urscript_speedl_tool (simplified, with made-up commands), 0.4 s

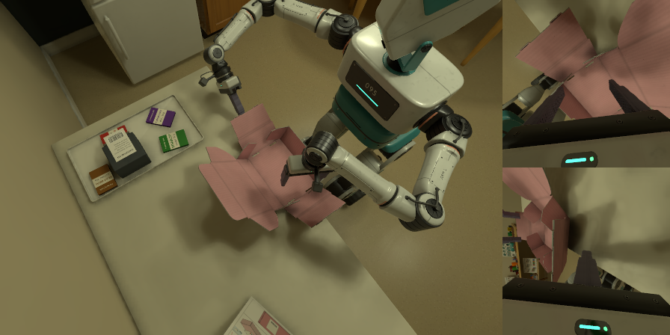R -14 995 616, 42 67 -62, -37 75 55, 0. L 174 907 332, -3 100 3, -99 -3 -12, 106. Base. Camera 1808, 1 92 38, 100 -1 0

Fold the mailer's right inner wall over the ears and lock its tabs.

right: speedl(in_tool([0.000, 0.000, 0.000, 0.00, 0.00, 0.00]), a=5)
right: rq_move(254)
left: speedl(in_tool([0.069, -0.021, 0.003, 0.05, 0.10, -1.03]), a=5)
left: rq_move(0)
set_base([0.000, 0.000, 0.000])
